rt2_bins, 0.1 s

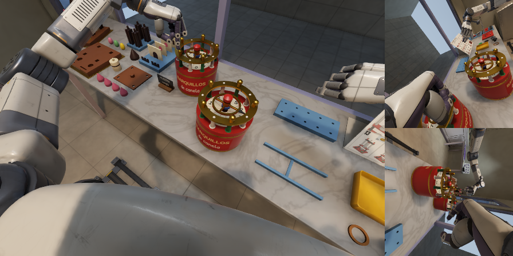R 503 -256 271, 75 13 -65, -17 98 0, 19, tips 15 23 124, 16 71 126, 7 44 74, -10 40 66, -22 39 60. L 604 199 273, -1 -30 -95, -26 92 -29, 0, tips 21 -44 80, 18 -45 124, 6 -44 74, -10 -40 67, -22 -39 60. Camera 118 18 551, 53 14 -84, 26 -97 0

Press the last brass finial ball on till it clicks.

1 128 128 128 128 128 128 207 128 128 128 128 128 128 128 128 128 128 128 128 128 128 128 128 128 128 128 128 128 255 128 128 128 128 128 128 128 128 128 128 128 128 128 128 128
